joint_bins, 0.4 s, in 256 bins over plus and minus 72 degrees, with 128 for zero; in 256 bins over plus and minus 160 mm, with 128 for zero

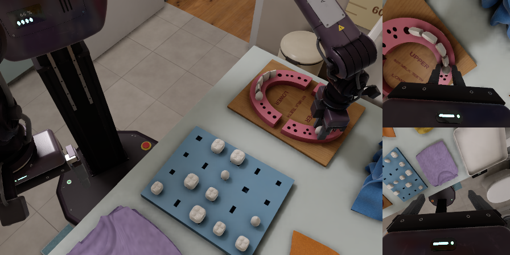R joints 133 22 -123 94 -74 39 155, 488 -134 332, 1 1 -100, 1 -100 -1, 110. L joints 90 58 -125 60 -60 17 -20, 485 511 45, 0 0 -100, 89 -45 0, 28. Torso joints 792. Base. Camera 788 -42 831, -50 27 -82, 49 87 -1

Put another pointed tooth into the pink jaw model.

128 128 128 128 128 128 128 255 129 129 128 129 127 127 128 83 128 128 128 128
